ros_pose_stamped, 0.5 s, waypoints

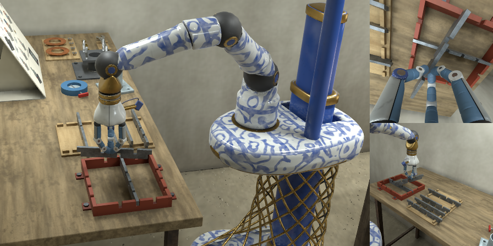R 600 98 944, 0 0 -100, 37 93 0, 1, tips 0 -14 145, 5 3 145, -4 3 145. Base. Camera 1055 1457 1780, -40 -79 -46, -90 42 5
pose: {position: {x: 0.6000, y: 0.0978, z: 0.9437}, orientation: {x: -0.186, y: -0.983, z: 0.000, w: 0.002}}
gripper: {position: 0.0015}
thumb: {thumb_x: 0.0000, thumb_y: -0.0145, thumb_z: 0.1454}
index: {index_x: 0.0053, index_y: 0.0032, index_z: 0.1453}
middle: {middle_x: -0.0044, middle_y: 0.0032, middle_z: 0.1454}
base: {forward: 0.0000, left: 0.0000, turn_left: 0.000}

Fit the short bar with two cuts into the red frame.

pose: {position: {x: 0.5880, y: 0.1416, z: 0.9364}, orientation: {x: -0.074, y: -0.997, z: -0.003, w: 0.005}}
gripper: {position: 0.0320}
thumb: {thumb_x: 0.0000, thumb_y: 0.0116, thumb_z: 0.1284}
index: {index_x: -0.0255, index_y: -0.0152, index_z: 0.1146}
middle: {middle_x: 0.0265, middle_y: -0.0150, middle_z: 0.1144}
base: {forward: 0.0005, left: 0.0003, turn_left: 0.000}
